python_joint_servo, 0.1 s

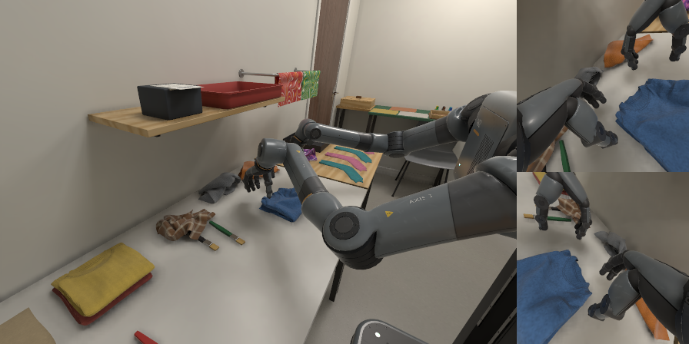R joints 40 37 -33 87 55 -66 8, 667 -147 877, -10 10 -99, 87 49 -4, 64, tips 17 7 123, 27 87 125, 6 87 124, -16 87 121. L joints 47 26 -44 83 42 -66 31, 668 24 880, -10 -10 -99, -93 37 6, 64, tips 17 -7 124, 27 -87 125, 6 -87 125, -16 -87 121. Torso joints 645. Base. Camera 292 672 1317, 47 -77 -43, -85 -53 2
right.servo_j([0.691, 0.648, -0.575, 1.512, 0.962, -1.146, 0.148])
right.gripper.move(0.064)
right.move_thumb(0.017, 0.007, 0.123)
right.move_index(0.027, 0.087, 0.125)
right.move_middle(0.006, 0.087, 0.124)
right.move_ring(-0.016, 0.087, 0.121)
left.servo_j([0.826, 0.460, -0.772, 1.454, 0.727, -1.150, 0.542])
left.gripper.move(0.064)
left.move_thumb(0.017, -0.007, 0.124)
left.move_index(0.027, -0.087, 0.125)
left.move_middle(0.006, -0.087, 0.125)
left.move_ring(-0.016, -0.087, 0.121)
torso.move(0.645)
base.move(0.000, 0.000, 0.000)

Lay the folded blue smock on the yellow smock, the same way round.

right.servo_j([0.697, 0.617, -0.611, 1.496, 0.914, -1.135, 0.211])
right.move_thumb(0.017, 0.006, 0.123)
right.move_index(0.028, 0.087, 0.125)
right.move_ring(-0.017, 0.087, 0.121)
left.servo_j([0.837, 0.403, -0.803, 1.406, 0.656, -1.163, 0.641])
left.move_thumb(0.017, -0.006, 0.124)
left.move_index(0.028, -0.087, 0.125)
left.move_ring(-0.017, -0.087, 0.121)
